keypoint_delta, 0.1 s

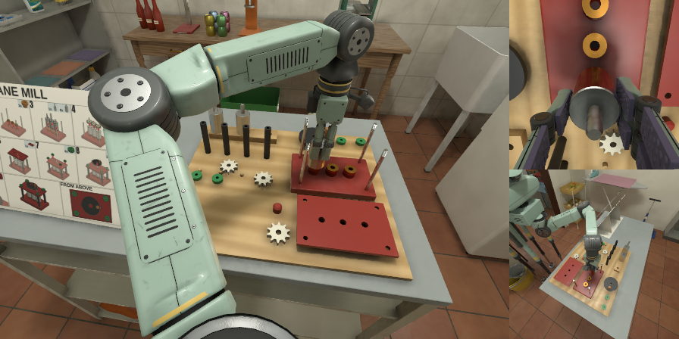R 159 375 460, 1 100 0, -13 0 -99, 43. Base. Head -10 45. Camera 494, 0 70 71, 100 0 0

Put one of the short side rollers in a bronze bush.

R500503500499500491501500509 B500500500
